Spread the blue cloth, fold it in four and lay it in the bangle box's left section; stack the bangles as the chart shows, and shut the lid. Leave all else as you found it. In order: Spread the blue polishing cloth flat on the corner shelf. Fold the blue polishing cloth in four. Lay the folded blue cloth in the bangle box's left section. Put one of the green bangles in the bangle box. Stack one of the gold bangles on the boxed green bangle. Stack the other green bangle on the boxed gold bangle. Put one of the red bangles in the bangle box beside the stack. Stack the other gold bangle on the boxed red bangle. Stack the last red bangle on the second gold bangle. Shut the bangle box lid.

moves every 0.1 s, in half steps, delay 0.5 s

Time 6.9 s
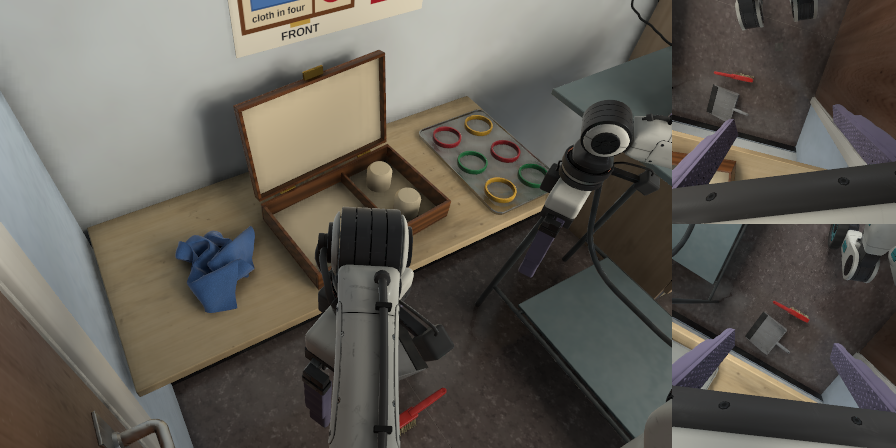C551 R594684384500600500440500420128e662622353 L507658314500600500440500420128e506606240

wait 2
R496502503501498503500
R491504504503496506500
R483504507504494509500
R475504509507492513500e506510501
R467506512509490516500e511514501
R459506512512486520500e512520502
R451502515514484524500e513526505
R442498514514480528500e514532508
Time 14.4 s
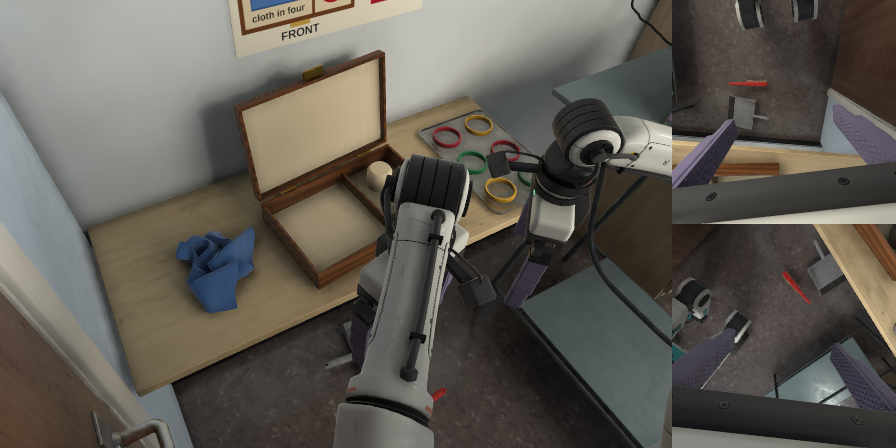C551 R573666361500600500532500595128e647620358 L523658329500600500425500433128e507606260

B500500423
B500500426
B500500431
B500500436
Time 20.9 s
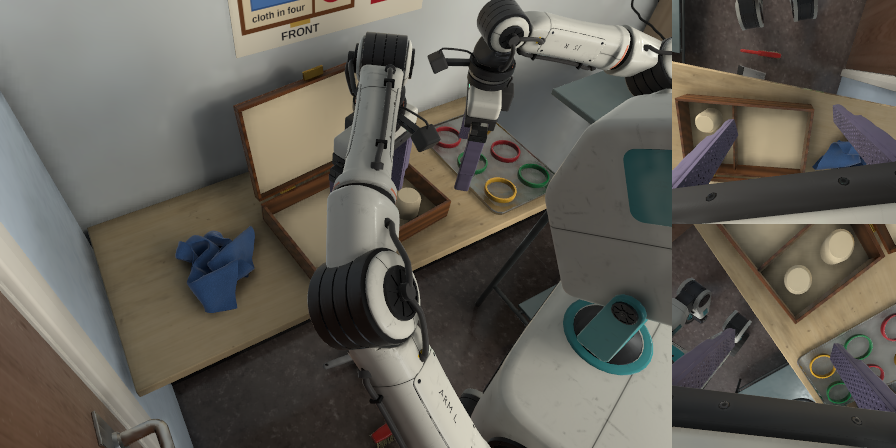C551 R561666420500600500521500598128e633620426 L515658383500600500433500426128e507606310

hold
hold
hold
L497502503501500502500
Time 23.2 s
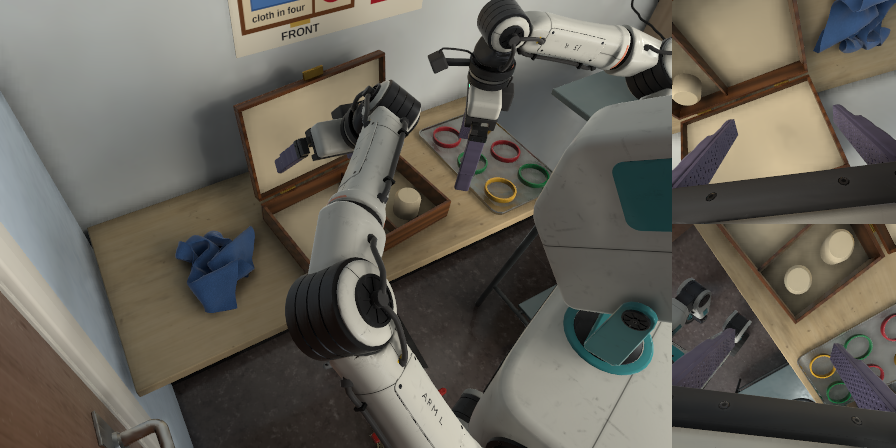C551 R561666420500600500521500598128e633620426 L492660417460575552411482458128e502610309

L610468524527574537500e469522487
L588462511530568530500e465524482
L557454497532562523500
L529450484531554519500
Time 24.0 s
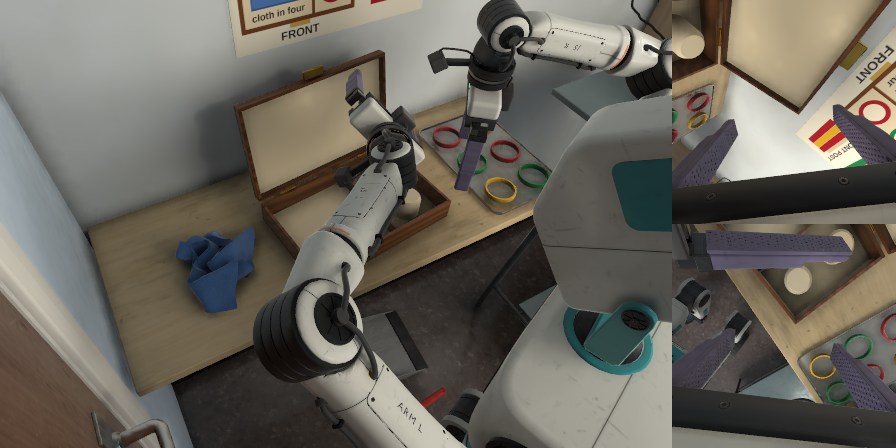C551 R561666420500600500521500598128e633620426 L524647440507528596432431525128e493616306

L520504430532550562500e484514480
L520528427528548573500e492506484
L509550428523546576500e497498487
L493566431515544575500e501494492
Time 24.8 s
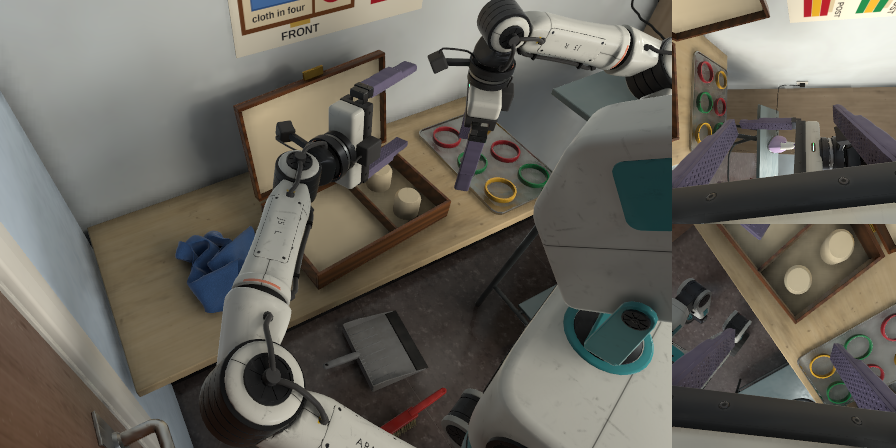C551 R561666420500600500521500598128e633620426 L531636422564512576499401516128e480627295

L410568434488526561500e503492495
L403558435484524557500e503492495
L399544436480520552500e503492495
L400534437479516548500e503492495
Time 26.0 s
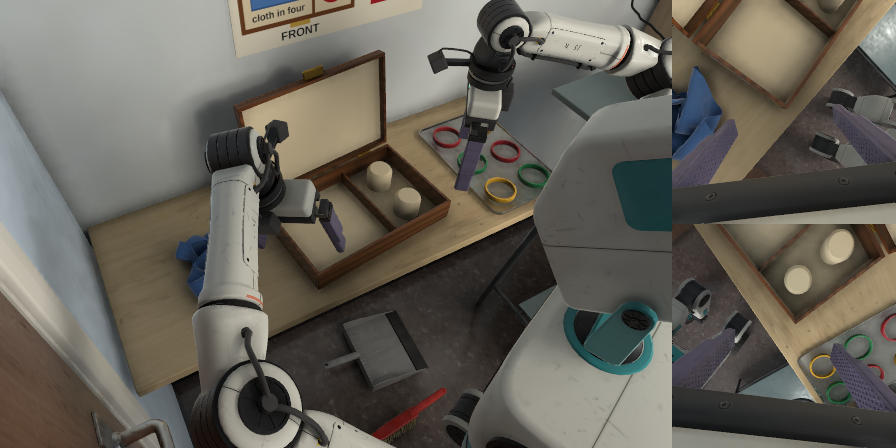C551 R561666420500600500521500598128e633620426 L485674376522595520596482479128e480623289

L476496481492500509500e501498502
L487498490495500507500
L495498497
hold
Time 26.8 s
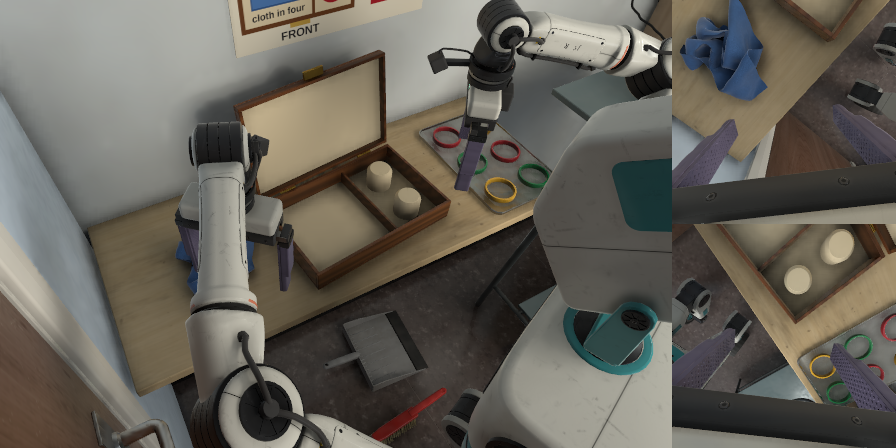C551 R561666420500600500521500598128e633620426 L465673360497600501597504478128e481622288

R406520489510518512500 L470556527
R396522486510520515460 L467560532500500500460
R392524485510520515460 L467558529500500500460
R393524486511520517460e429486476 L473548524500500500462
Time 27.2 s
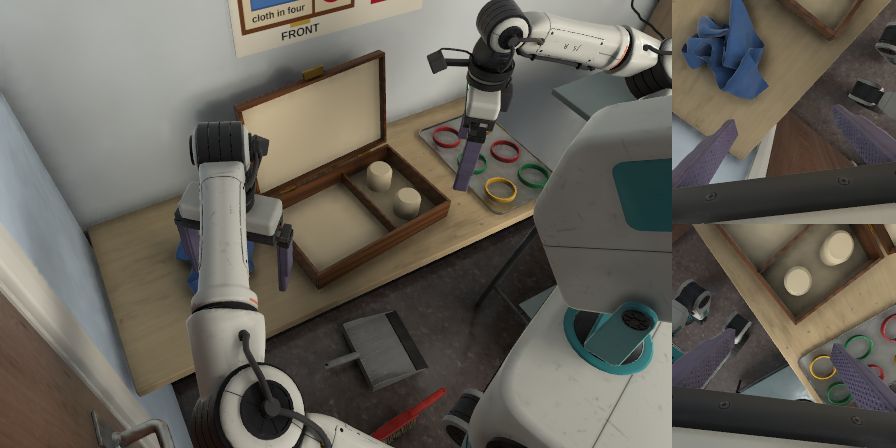C551 R559667419499600501522499597128e632620425 L464674361496600501597504478128e481622288

R393524486511520517460e429486470 L480534516
R394522491511522517500 L489516509
R394524493511522517466 L497504503
R394526493511520520500
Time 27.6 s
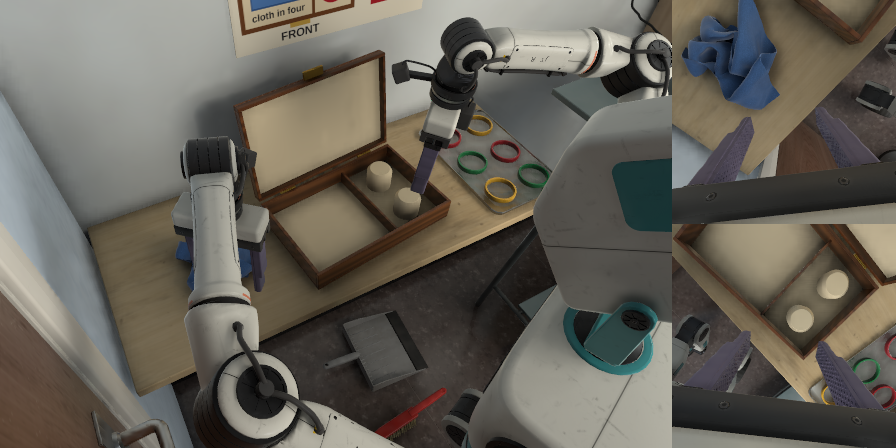C551 R540671417492599508535495593088e618617423 L458685366496600500598504478074e479628294

R393526495511518520500 L500500500
R392524497509518521500
R392526500509518521500
R393526502509516521500
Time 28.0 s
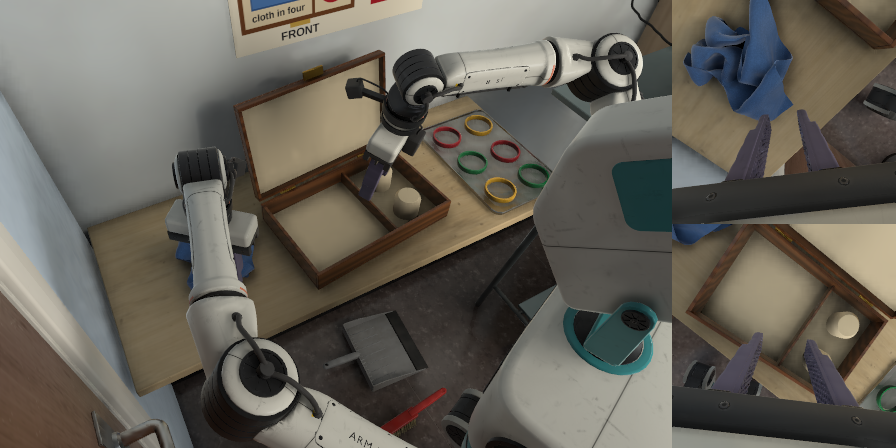C551 R517676414484597518550493586048e601615417 L454693370497600500598503478036e479633299

R393526502509516521500
R394526506510518522500
R399526505509516521500
R416520504507514518500
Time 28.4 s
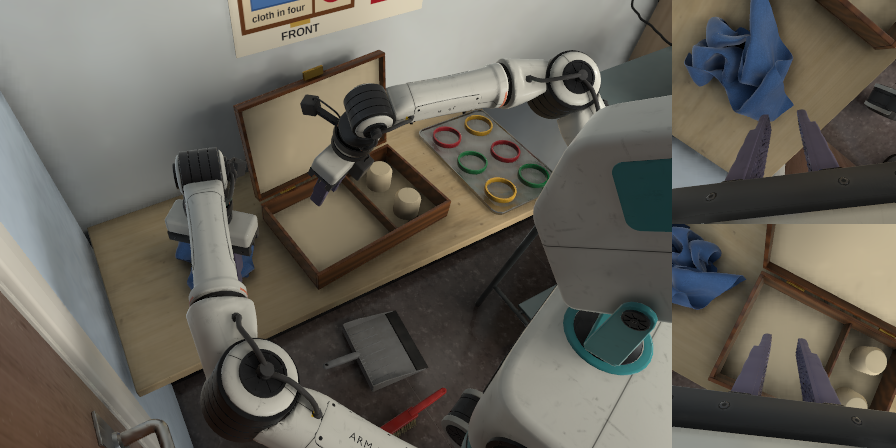C551 R494682413475593528563494577033e584618409 L454693370496600500598504478036e479633299

R437514505507510515500
R464506503505506509500
hold
R498498504501500502500
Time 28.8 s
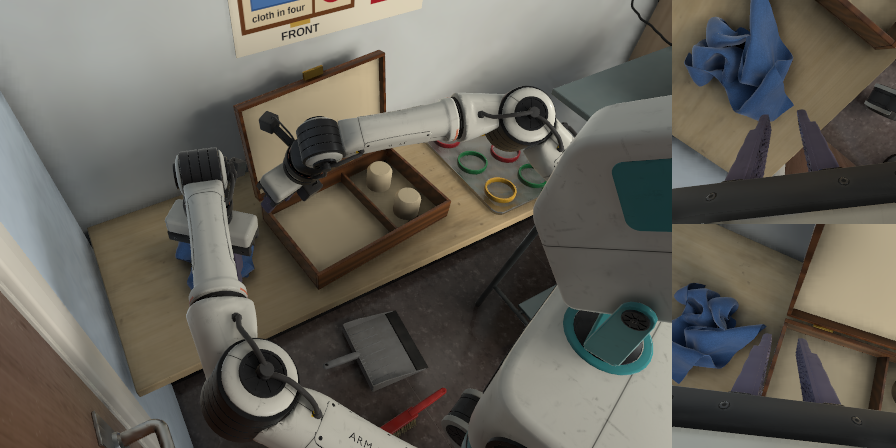C551 R471688413466586538573499568033e568627398 L454693370496600500598504478036e479633299

hold
R500502500 L500504500503500500500
R500520500 L501518502509500498500
R501538502 L504536505517500496500
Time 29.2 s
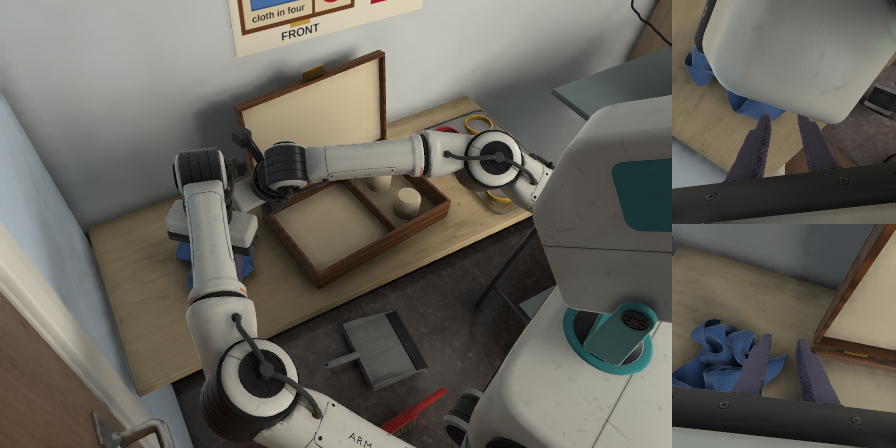C551 R457691413462582543578504563033e558637387 L454693370496600500598504478036e479633299

R500554503 L503552507523500494500
R501558502 L505556509526502494500
R500554500 L505550506522502495500
R500542500e499524511 L504540505517500496500
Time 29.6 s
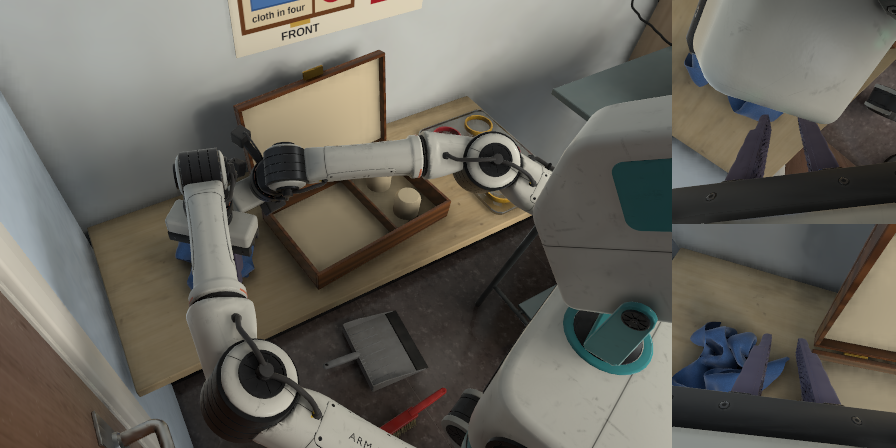C551 R457691414461581544578504562033e558637388 L454693370496600501598504478036e478633298

R502534499 L503534503510500497500
R501528502 L500530503
R500518500 L500518500
L500506500
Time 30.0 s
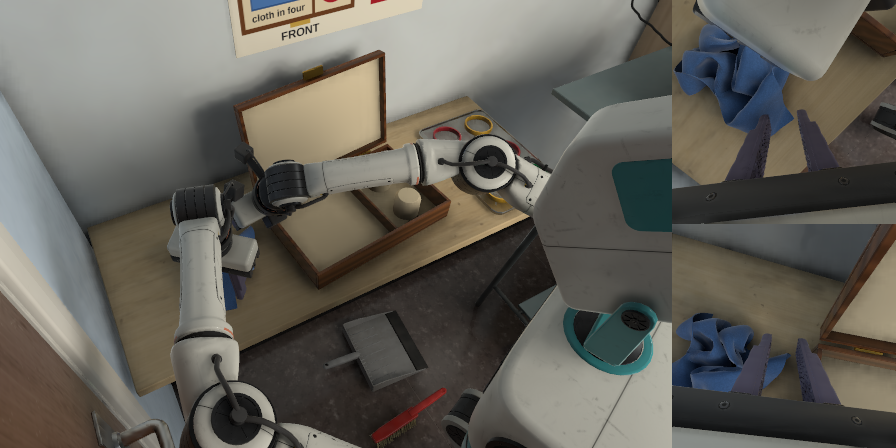C551 R457702414461581544578504562033e558640390 L455703371500599517598504478036e473638287

R500504500
hold
R500504500500500500492 L500506500500500500491
hold
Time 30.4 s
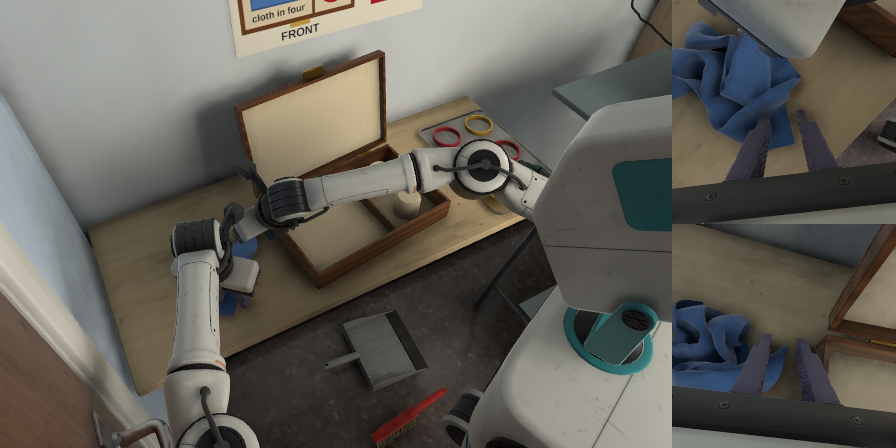C551 R457710414461581544578504562033e557644391 L455711372502597525598504478036e471643283

R500504500498500501483 L500506500498500501482
hold
R496502498497500500492 L500506500500500500474
hold
R496502498500500500495 L499506498499500498495
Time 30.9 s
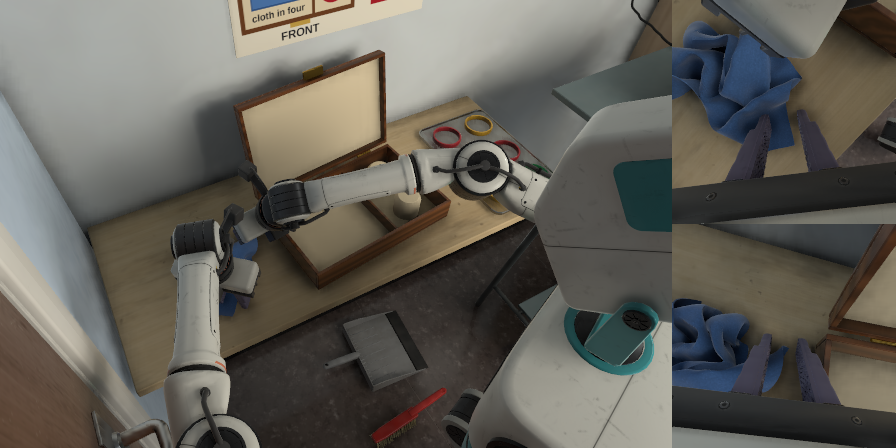C551 R457710414461581544578504562033e557644391 L455711372502597525598504478036e471643282

L499506498497500500495
hold
hold
hold
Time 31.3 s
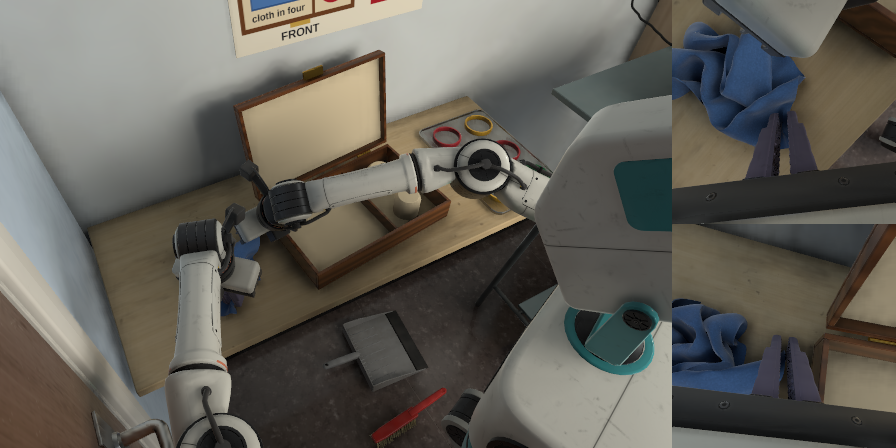C551 R457710414461581544578504562008e557644392 L455711372501597525598504478010e471643282

hold
R506484492490508500500 L497488490498506501500
R513464481481516502500 L495466481495512504500
R520442471474522503500 L493440475495518507500
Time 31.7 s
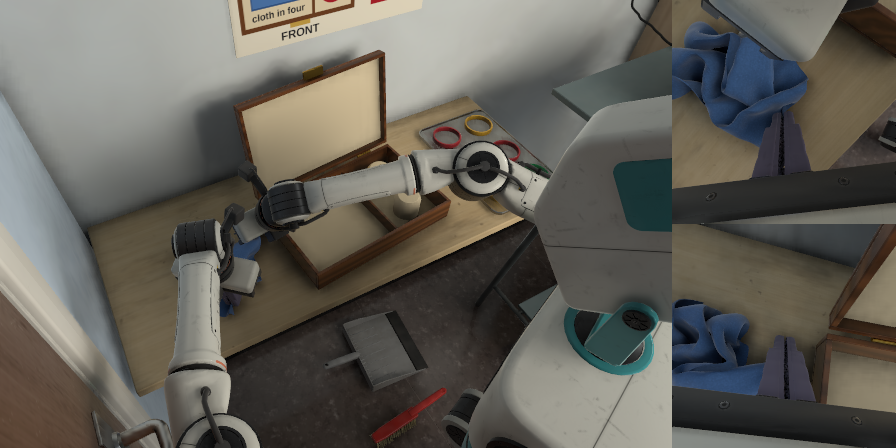C551 R457710414461581544578504562002e557645391 L455711372501597525597504478002e471643283

R527430463467526501500 L492426471494522508500e510464490
R525424461464530501500 L489420468494522508500e511460488
R526424459463532502500 L491420466495522509500
R526424456463530502500 L489422465493524511500
R527424454463530502500 L488422463492524509500
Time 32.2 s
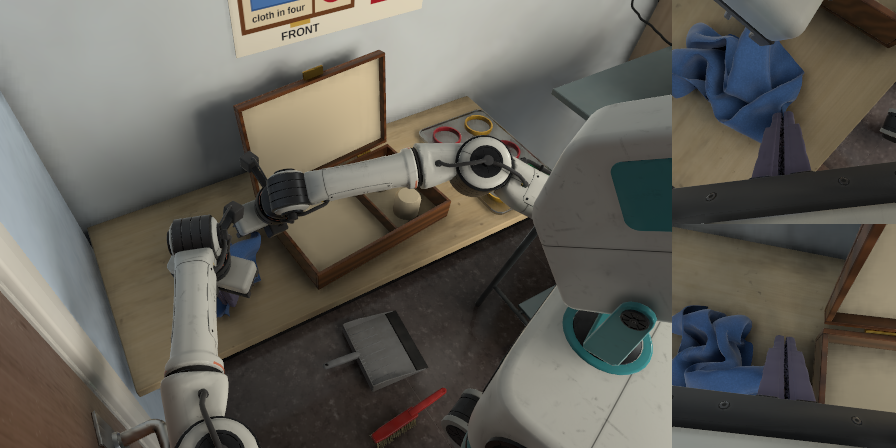C551 R459705411463584540583510555002e558642392 L454706370501597523596506472002e471642281

R528424452463530502500 L487422462492522509500
R530426448464530501500 L486424460492522509500
R531426444464530501500 L483424457495524509500
R533428439463530502500 L481428454495524509500
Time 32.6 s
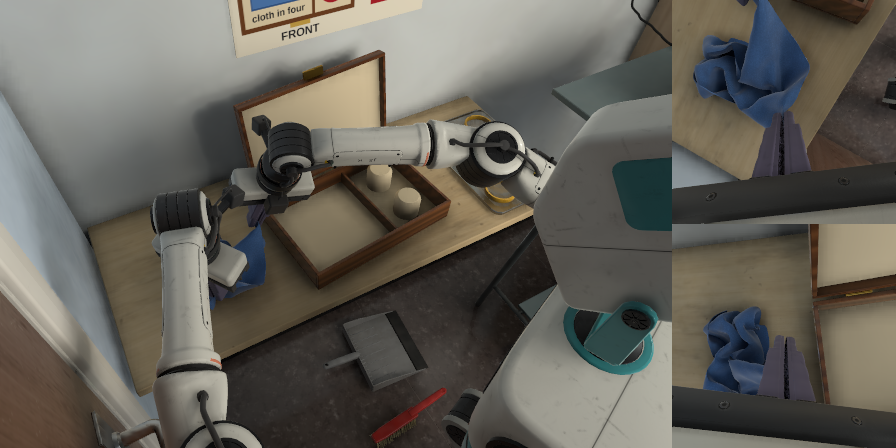C551 R464688402469592523592524530002e560635391 L452689363498598519589511456002e473634278

R535430435464530503500 L480432450492522509500
R538432433466530502500 L481432448492522509500
R538434430464530501500 L479434445495522509500e516472485
R537434428464528501500 L476438445495522509500
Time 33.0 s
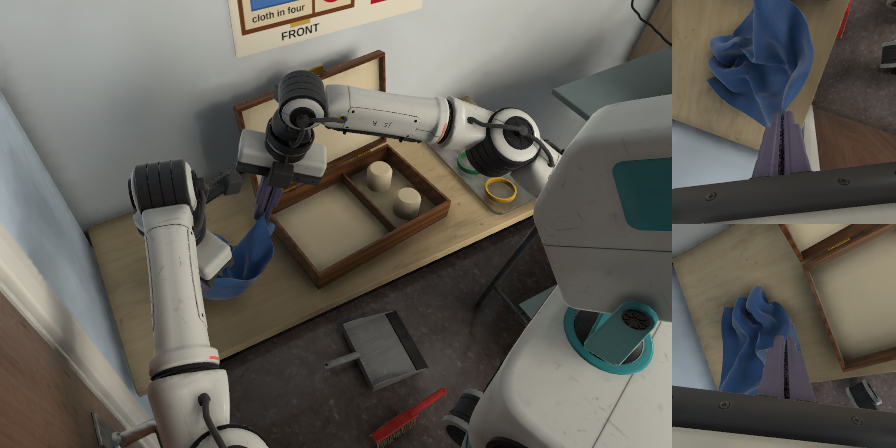C551 R471672391470595504596530501002e562628390 L449672354494599515579514440002e475628276

R537434428464528501500 L476438445492522509500e520470489
R537436431466528502500 L477438446492520509500e527460489
R534440434467526504500 L480442450495520509500e526462487
R532444441470524501500 L481448454495518507500e522474492
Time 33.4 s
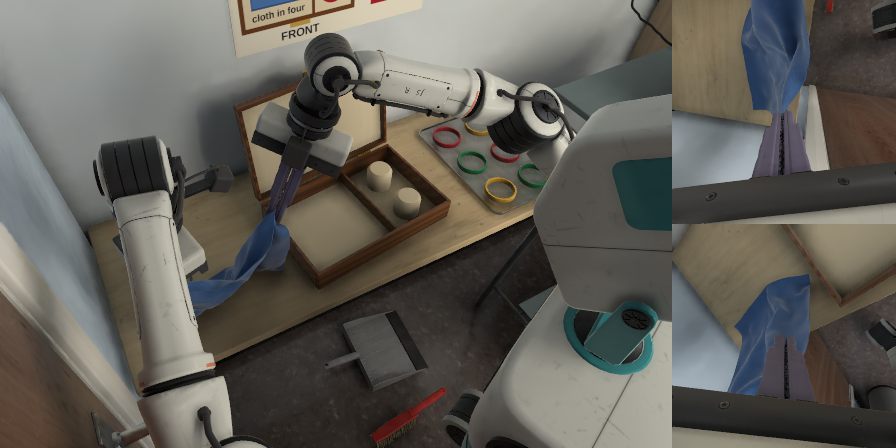C551 R477658379468594488592529475002e569621394 L445658344490599513568516428002e478623273

R522458457477518500500 L484462464495512507500e517478496
R514472473484510500500 L488476476497508505500e516482497
R508486488492504499500e513492503 L491490486e509490498
L493498495
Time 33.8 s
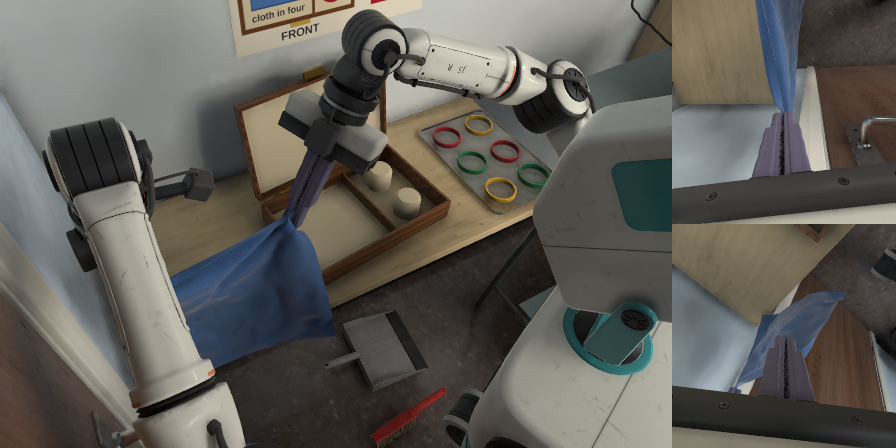C551 R485644363462588472583520449002e578615399 L440644332485598510554517417002e482616269

hold
hold
hold
hold
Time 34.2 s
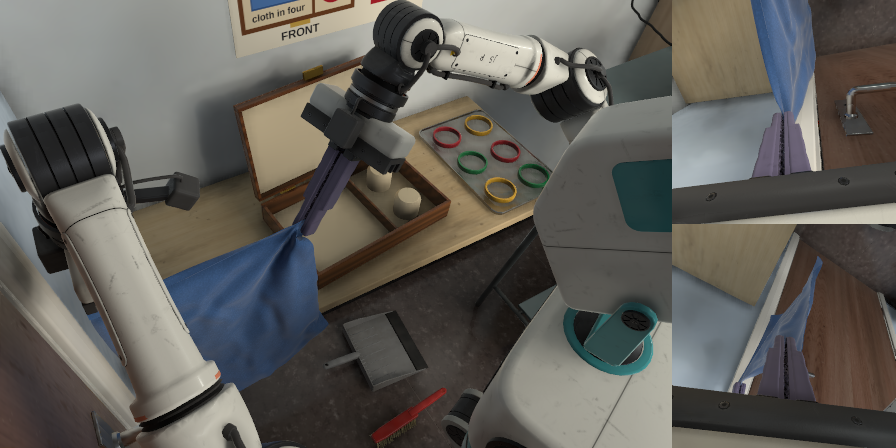C551 R491634352456582463575510434002e584611401 L437635324483598510543517411002e487611268

hold
hold
hold
hold
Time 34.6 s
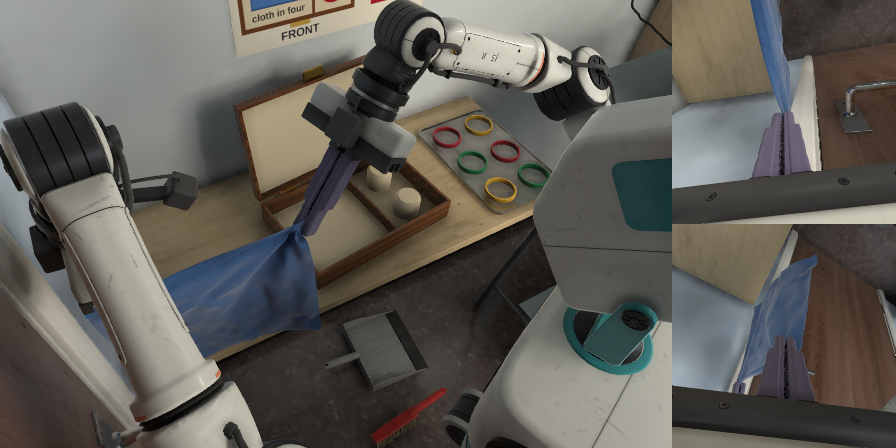C551 R491634352456581462575510434002e584610401 L437635324483598510543517411002e487610268

hold
hold
hold
hold
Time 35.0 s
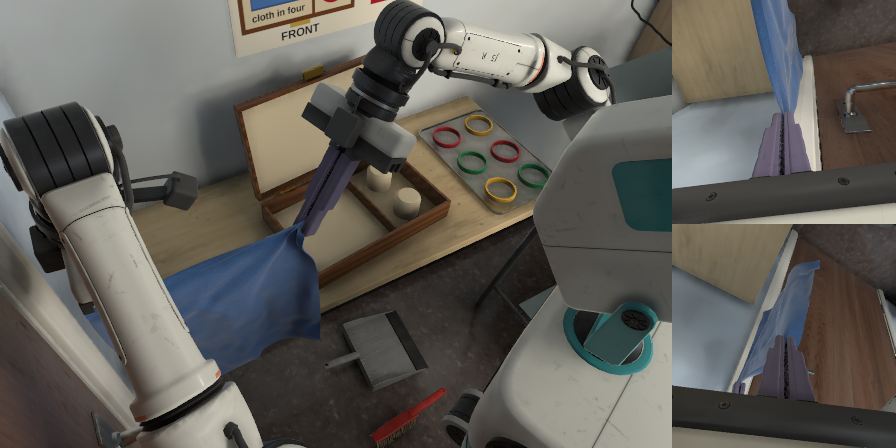C551 R491634352456581462575510434002e584610401 L437635324483598510543517411002e487610268

hold
hold
hold
hold
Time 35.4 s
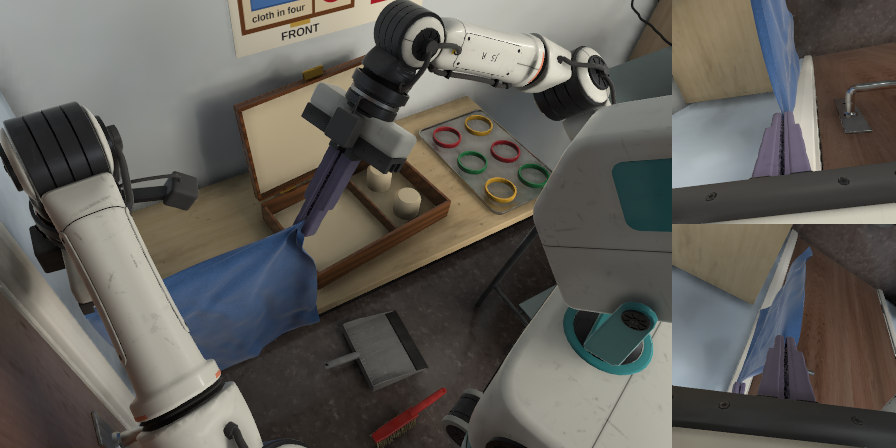C551 R491634352456581462575510434002e584610401 L437635324483598510543517411002e487610268

hold
hold
hold
hold
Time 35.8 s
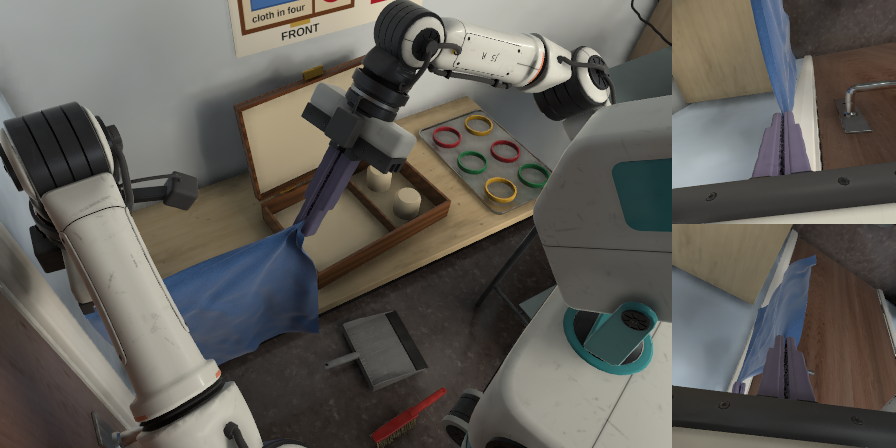C551 R491634352456581462575510434002e584610401 L437635324483598510543517411002e487610268

hold
hold
hold
hold
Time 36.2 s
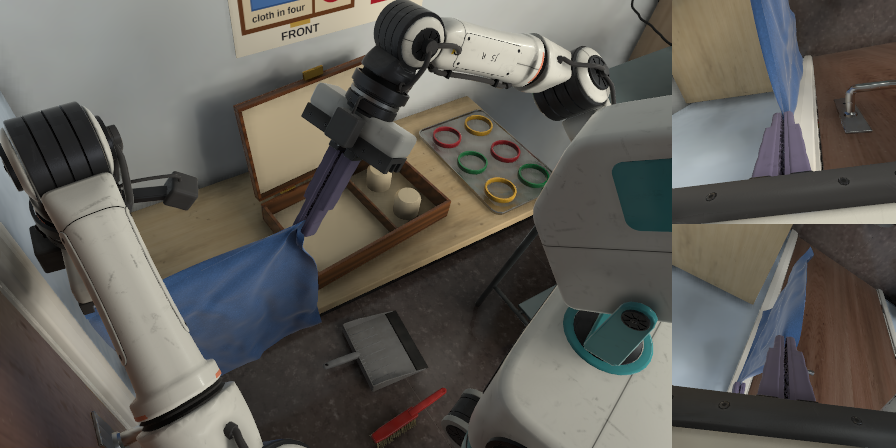C551 R491634352456581462575510434002e584610401 L437635324483598510543517411002e487610268

hold
hold
hold
hold
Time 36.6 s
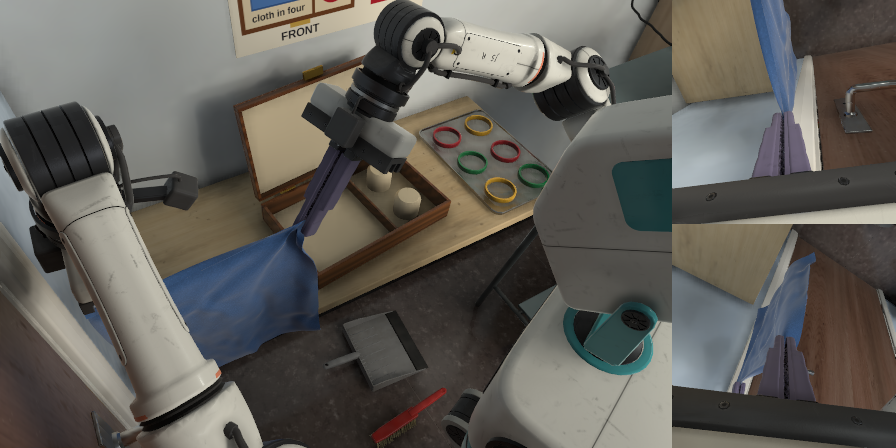C551 R491634352456581462575510434002e584610401 L437635324483598510543517411002e487610268

hold
hold
hold
R498524504500502500500 L492528499495500504500
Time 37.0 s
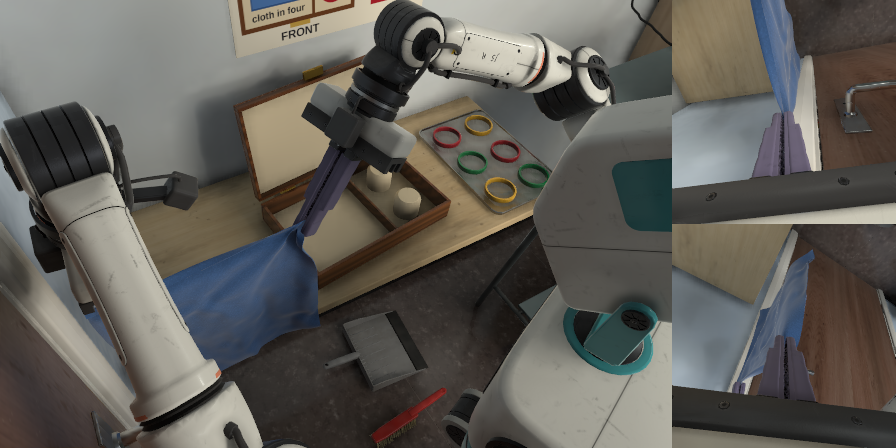C551 R491634352456581462575510434002e584610401 L437635324483598510543517411002e487610268

R494552505 L487554497494502505500
R488578504499502498500 L483580498491502505500
R484594508499504496500 L480594501489502506500
R476596522502504496500 L473596517491502508500
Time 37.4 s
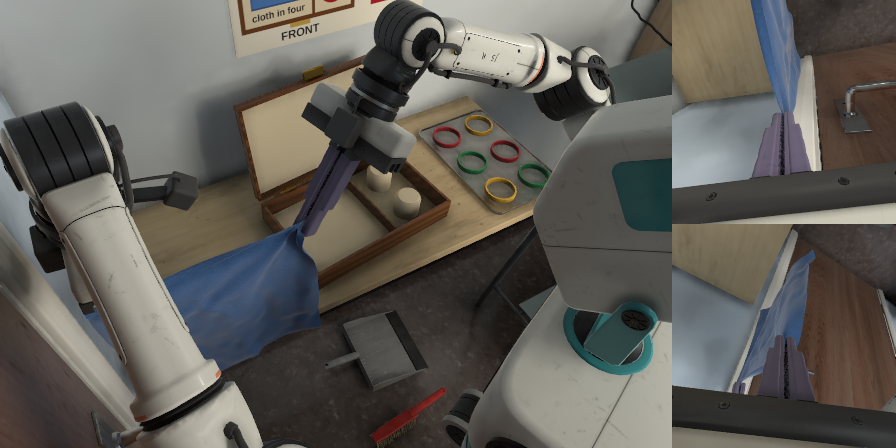C551 R491634352456581462575510434002e584610401 L437635324483598510543517411002e487610268

R469586538507504499500 L465586533495502509500
R460566561516506500500 L457566558500502510500
R452548583526508500500 L451546579508500509500e490512560
R448536594531508500500 L447536590509500508500e495510573
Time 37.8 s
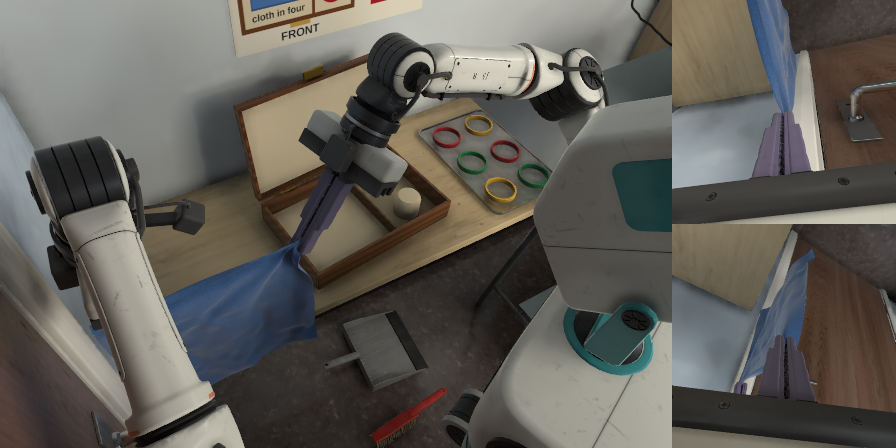C551 R489646352456581462573509432002e584614405 L436647324480598506540513410002e484614264

R449534596531506500500 L445532591510500510500
R450542594531506500500 L447538590512500511500
R452550590530506502500 L451548586512500511500
R458556578525506503500 L457556577509500511500
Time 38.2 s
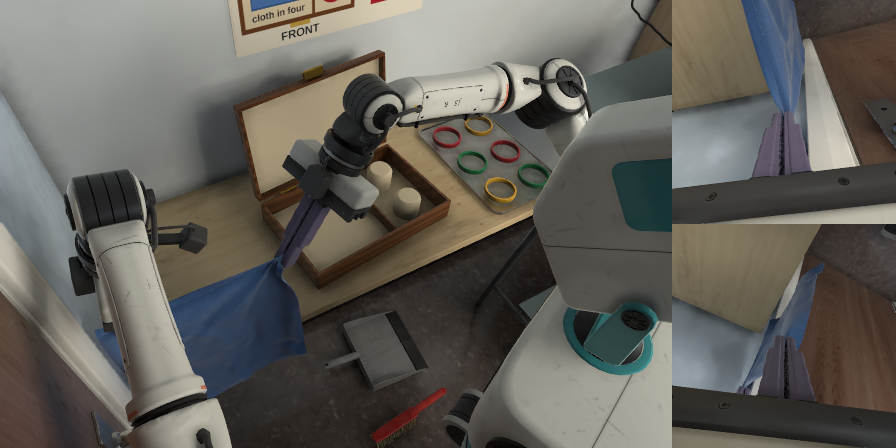C551 R481662361455584470570513430002e581619407 L428663334475597504538514408002e480620267

R465562567518504500500 L463562566507502512500
R470568558514504499500 L467568555507500512500
R472574551513502500500 L471572550508500509500
R475576546513502500500 L476576543506500508500
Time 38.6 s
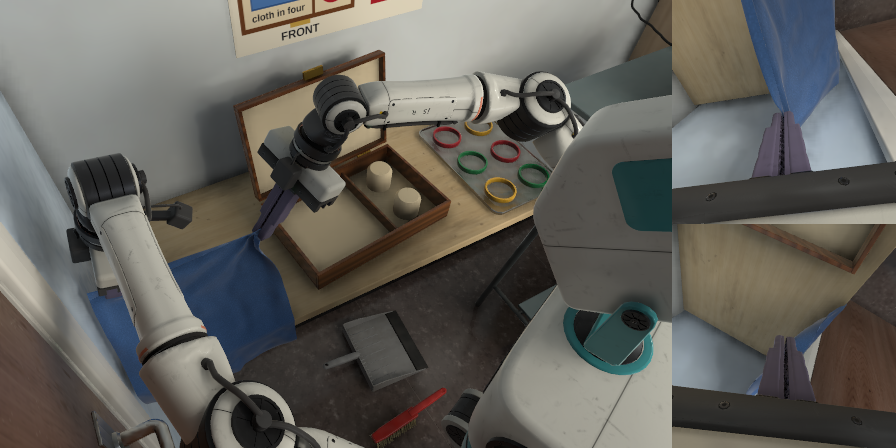C551 R470670380454588491567528431002e574622402 L417670353470595511537522410002e479623283

R478580543512502498500 L480576539506500511500
R482580541510502500500 L481576536506500511500
R482576538510502500500 L481572534506500508500
R485564533509500498500 L484558528505500506500
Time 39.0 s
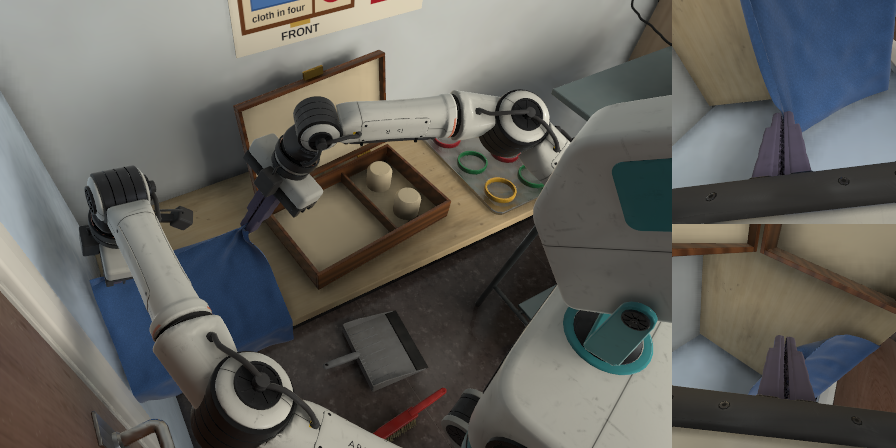C551 R463683393454589503565536432002e569628400 L409684366463592516534529411002e478631294

R488546523507500499500 L488542520504500505500
R494524515 L493522511
hold
hold
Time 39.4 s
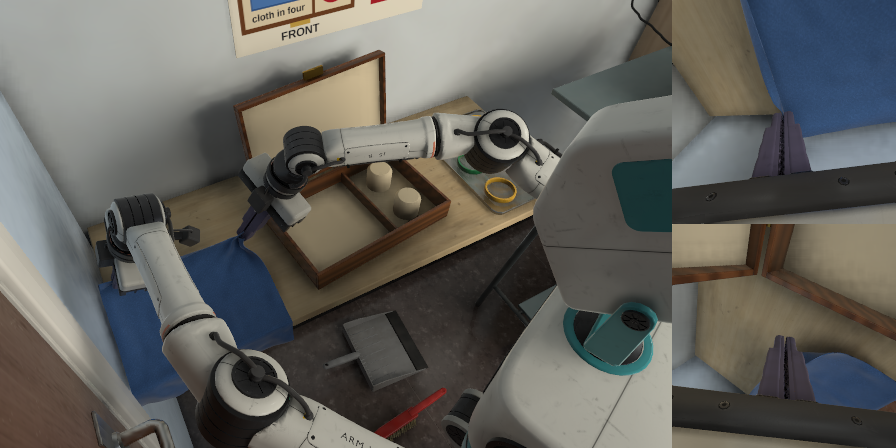C551 R458700402454588509564540434002e564637400 L405700375458588520532535412002e476640299

hold
hold
hold
hold
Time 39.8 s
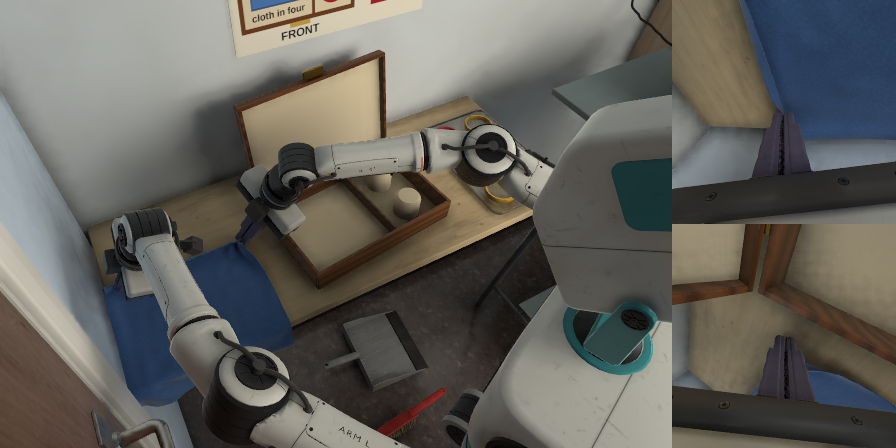C551 R456708406455588512564542435002e561643399 L403708378456587521532537413002e476646302

hold
hold
hold
hold
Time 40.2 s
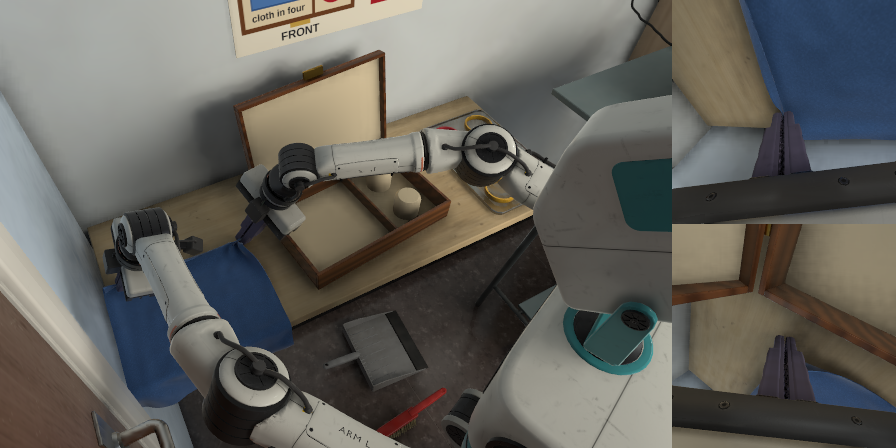C551 R456708406455588513564542435002e561643399 L403708378456587522531538413002e476646302

hold
hold
hold
hold
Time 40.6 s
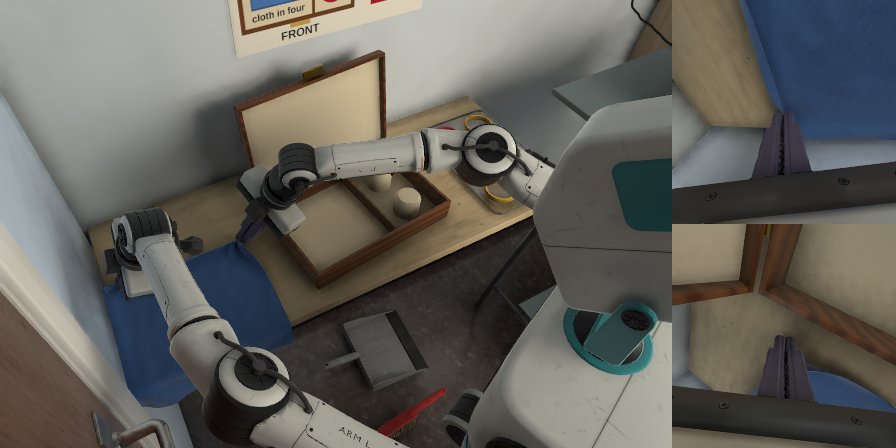C551 R456708406455588513564542435002e561643399 L403708378456587522531538413002e476646302

R497500518510502500500 L495500519505502503500
R493502539521504501500 L490502539512504506500
R491502549527506501500 L491504549516504507500
R489500553528506500500 L490504552519502508500
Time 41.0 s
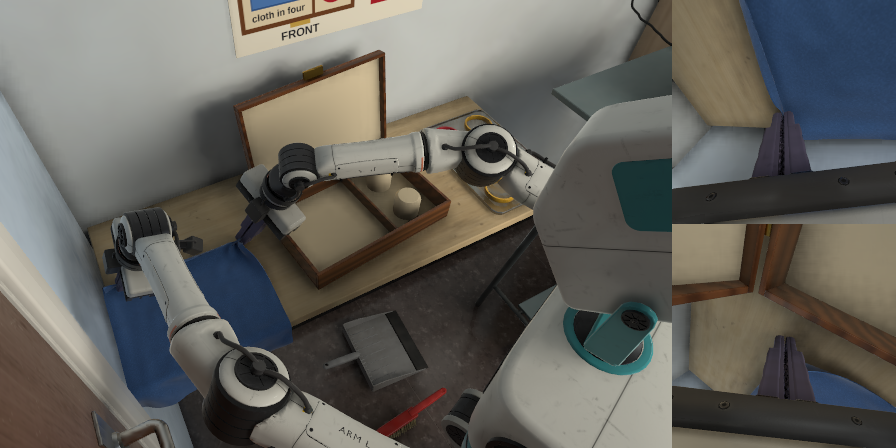C551 R456708406455588513564542435002e561643399 L403708378456587522531538413002e476646302

R489500553530506499500 L487500554519504508500
R490500552528506500500 L487502554518504506500
R491500546526506500500 L491502546518504506500
R492498538521504501500e490526488 L493500536515502506500
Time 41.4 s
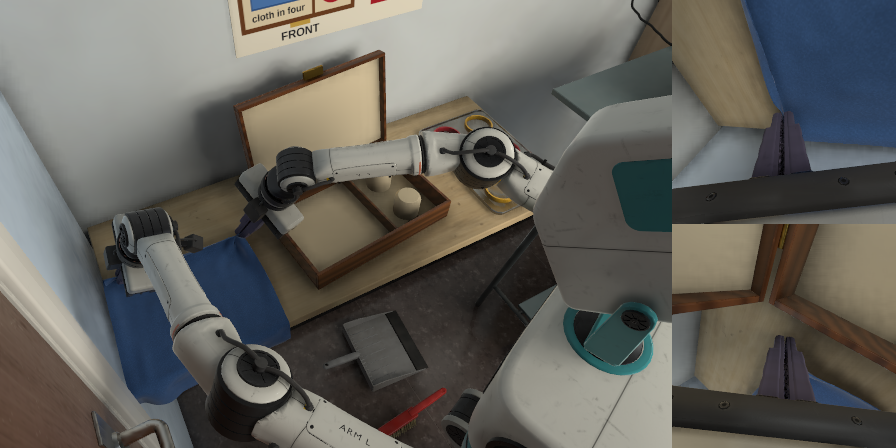C551 R455709411455586523562549439002e560643397 L402708383454584527529543415002e477647304

R495498519513502500500 L494498521
hold
R500500500501500502500 L500500500
L499500498
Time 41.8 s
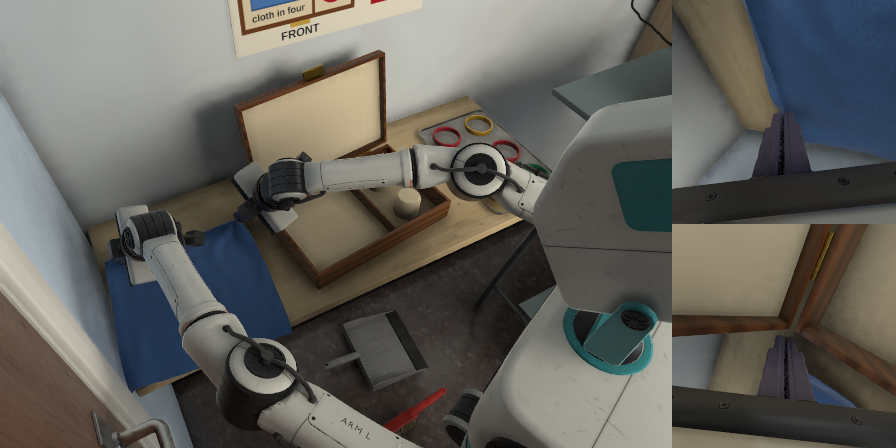C551 R453708423457580542560560447002e557646392 L399709395451578540525556421002e478652308

hold
hold
hold
Re498508504
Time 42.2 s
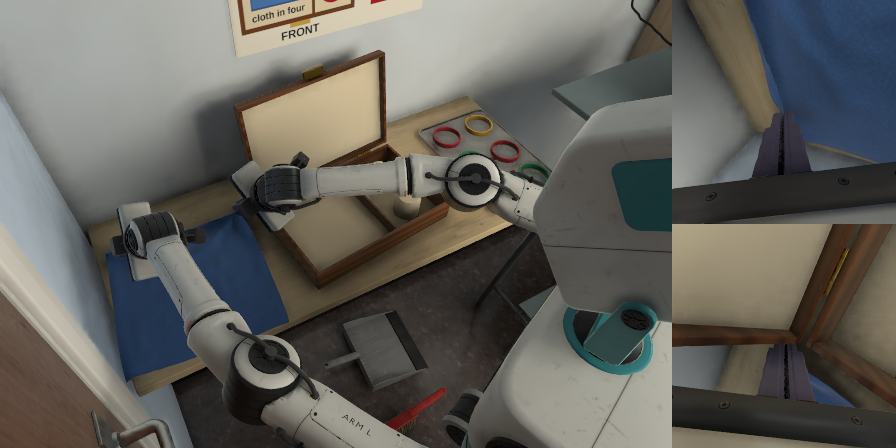C551 R452708427457576549559564451002e555650390 L399708399450575544523560424002e479654310

Re502518512
Re500524513
hold
Re501520507
Re502524509
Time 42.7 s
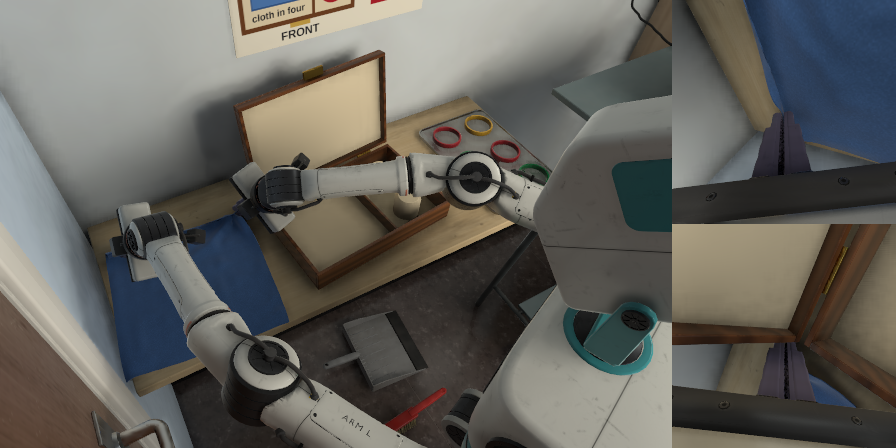C551 R452708426457576549559565452002e556649390 L398708399450575544523560424002e479654310

Re499524506
Re497526503
R498500501501502502500
R497498503499508506500 L499502498500498500500
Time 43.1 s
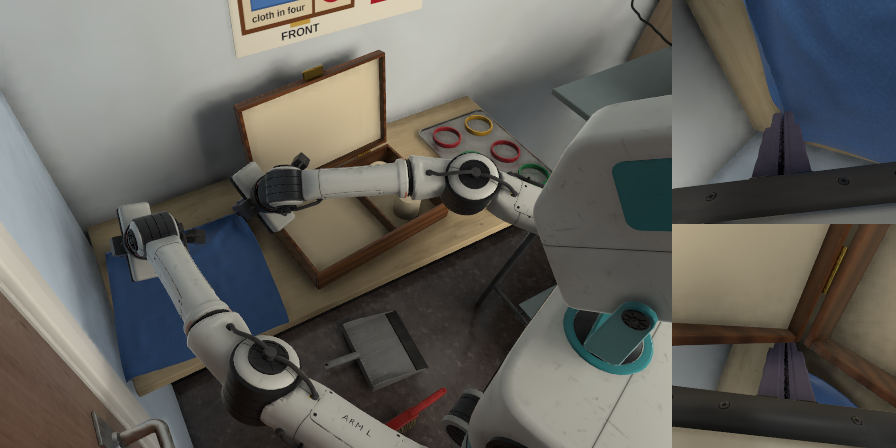C551 R452708426457576549559564451002e556653392 L398708399450575544523560424002e479654310

R494496499499514511500e495508494 L496502498500496500500
R494492499497518513500 L495500497500496500500
R496492501497520513500 L496498498500496500500
R494490502499520514500 L495496497500494500500
